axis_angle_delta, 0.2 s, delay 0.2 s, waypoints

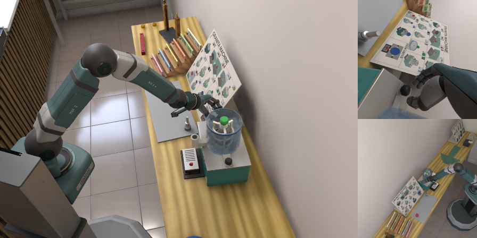R 513 -471 976, -3 -68 -74, 100 -4 0, 31, tips 15 24 124, 24 70 125, 7 70 125. Base. Camera -386 -654 1954, 63 25 -74, 31 -95 -6

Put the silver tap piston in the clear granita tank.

position: -0.2 -0.1 -2.5; rotation: 0.53 -0.17 -0.83 0.5; gripper: 2.3; thumb: 0.0 0.4 0.0; index: 0.0 -0.4 0.0; middle: 0.0 -0.5 0.0
base: 0.0 0.0 0.0
